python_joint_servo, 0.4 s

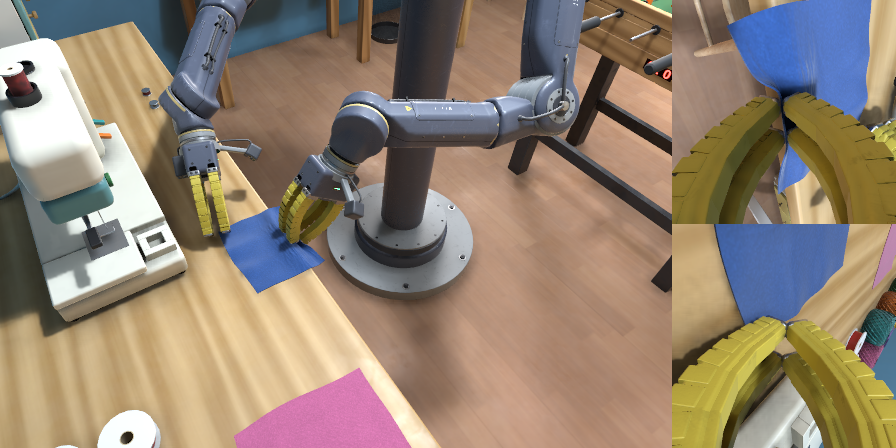R joints 50 5 -59 51 82 -41 65, 769 94 780, 42 66 -63, 33 53 78, 0. L joints 26 24 -35 93 46 -78 -51, 676 187 763, 57 -18 -80, 77 -24 60, 1. Camera 1055 633 1445, -49 -45 -75, -67 74 0
right.servo_j([0.874, 0.089, -1.037, 0.882, 1.434, -0.721, 1.133])
right.gripper.move(0.000)
left.servo_j([0.456, 0.421, -0.612, 1.617, 0.796, -1.354, -0.885])
left.gripper.move(0.001)

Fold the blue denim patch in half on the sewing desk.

right.servo_j([0.867, 0.080, -1.032, 0.860, 1.441, -0.711, 1.104])
left.servo_j([0.640, 0.355, -0.632, 1.481, 1.090, -1.765, -0.754])
